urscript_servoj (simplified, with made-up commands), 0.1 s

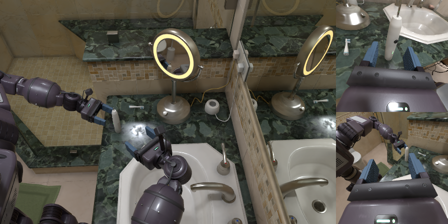R joints 103 26 -57 68 -22 73 -74, 610 175 324, -66 74 -14, 74 67 1, 74. L joints -41 64 32 129 -2 10 -112, 444 467 92, 91 -37 -19, -38 -92 -1, 62. Torso joints 168. Camera 672 -345 1087, 4 64 -77, 100 -5 1
right: servoj([1.8047, 0.4506, -0.9951, 1.1811, -0.3924, 1.2700, -1.2890])
right: rq_move(54)
left: servoj([-0.7069, 1.1252, 0.5581, 2.2559, -0.0400, 0.1697, -1.9584])
left: rq_move(87)
set_torso([0.168])

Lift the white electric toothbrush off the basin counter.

right: servoj([1.8045, 0.4513, -0.9948, 1.1821, -0.3922, 1.2697, -1.2888])
left: servoj([-0.6180, 1.1858, 0.4566, 2.2269, -0.0499, 0.1012, -1.9536])
left: rq_move(117)
